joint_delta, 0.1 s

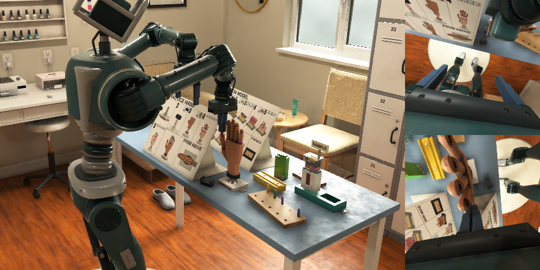R joints 109 -4 -123 73 121 -65 143, 480 54 219, 0 1 -100, -98 -19 0, 2. L joints 112 30 -90 118 -68 91 -79, 336 65 356, 0 0 -100, 21 -98 0, 110. Torso joints 495. Base. Camera -262 -1443 806, 38 86 -35, 92 -40 1

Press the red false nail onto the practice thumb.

R496499498500497504501498 B500500500
